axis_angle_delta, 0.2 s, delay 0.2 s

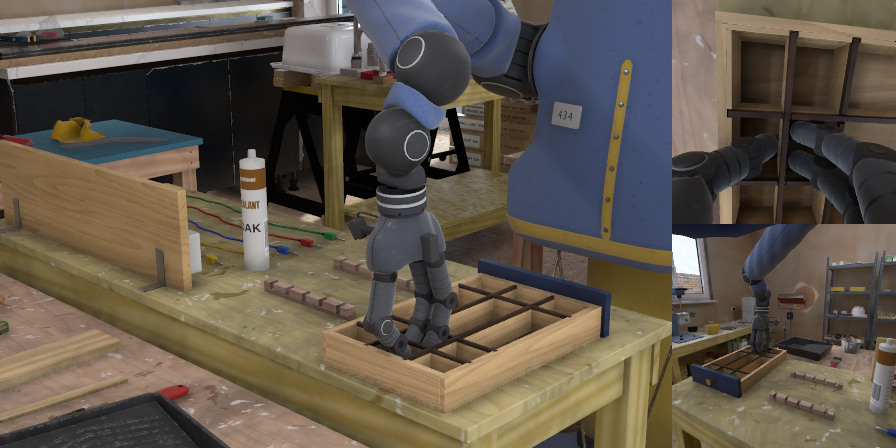R 809 170 42, -8 0 -100, -100 0 8, 10, tips 0 -17 176, 15 15 178, -15 15 178. Camera 1707 989 550, -66 -70 -28, -72 69 -2

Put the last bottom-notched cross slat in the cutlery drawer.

position: 0.0 0.0 0.5; gripper: 2.4; thumb: 0.0 -1.0 0.1; index: 0.0 1.1 0.0; middle: 0.0 1.0 0.0
